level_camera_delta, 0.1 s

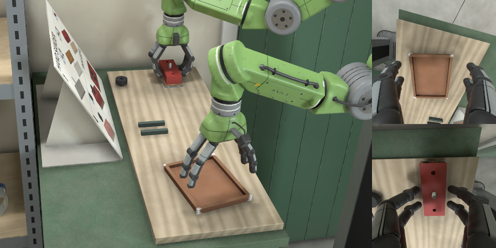R 5 819 1661, 0 100 1, 97 0 24, 55, tips 19 -36 146, 18 36 146, -18 36 146, -18 -35 146. L 117 766 1083, 0 100 0, -90 0 -43, 126, tips 18 74 147, 18 -74 147, -18 -74 147, -18 74 147. Base. Camera 870, 3 52 86, 100 -6 0

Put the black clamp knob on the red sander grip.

R500489500500500500501t500500500i500501500m500501500r500499500 L500500500 B500500500
